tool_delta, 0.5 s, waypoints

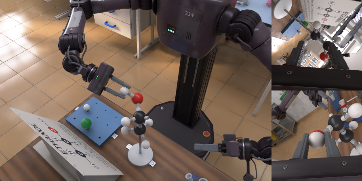R -56 600 572, 87 31 -37, -49 55 -68, 29. L 194 700 404, -93 28 23, -36 -82 -45, 47. Base. Camera 1653, -2 72 69, 100 3 0

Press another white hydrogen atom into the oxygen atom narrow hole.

R502501497500498501471 L502499498500500500500 B500500501
